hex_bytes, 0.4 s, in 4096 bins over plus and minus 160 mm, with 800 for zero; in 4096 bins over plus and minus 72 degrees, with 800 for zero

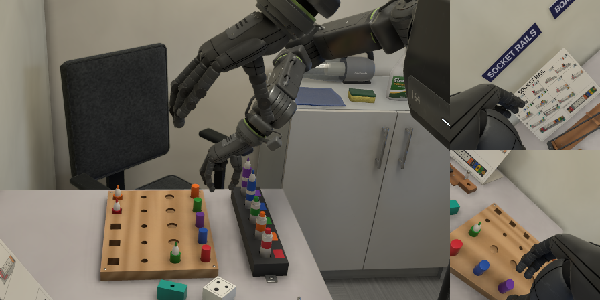R 36 581 1032, 1 100 0, -100 1 -8, 29, tips 13 19 105, 20 59 106, 5 60 105, -8 34 55, -18 33 50. L 16 234 577, 0 100 0, 99 0 13, 81, tips 13 10 103, 18 -89 104, 3 -90 105, -11 -90 102, -24 -88 86. Base. Camera 720, 3 43 90, 100 -7 0

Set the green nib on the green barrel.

B1AAE69427FB7F46F3A598008008008008008008008008008008008008008008007FF8057FE800800800000800800800800800800800800800800800800800800800800800800
